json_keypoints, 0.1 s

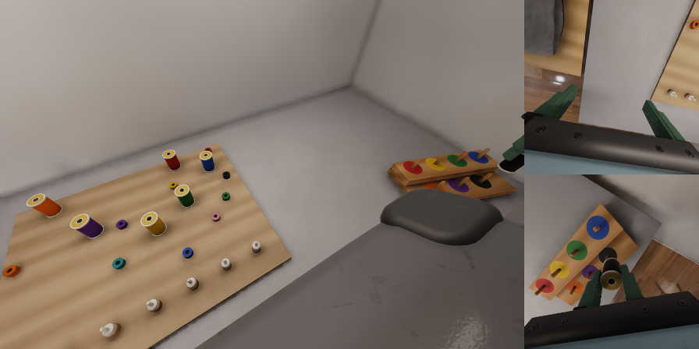R 188 -685 115, 0 0 -100, -77 -64 0, 30. L 352 507 181, 0 0 -100, 0 -100 0, 110. Base. Head -30 50. Camera 207 -38 419, 56 -32 -77, -50 -87 0
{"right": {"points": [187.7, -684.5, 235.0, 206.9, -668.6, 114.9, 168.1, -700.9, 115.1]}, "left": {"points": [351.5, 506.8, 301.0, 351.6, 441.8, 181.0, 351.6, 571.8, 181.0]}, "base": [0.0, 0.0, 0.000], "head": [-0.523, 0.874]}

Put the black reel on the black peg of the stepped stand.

{"right": {"points": [190.3, -683.0, 230.6, 197.9, -676.8, 110.6, 182.4, -689.7, 110.6]}, "left": {"points": [351.6, 506.9, 301.0, 351.6, 441.9, 181.0, 351.6, 571.9, 181.0]}, "base": [-0.1, 0.0, 0.000], "head": [-0.522, 0.874]}
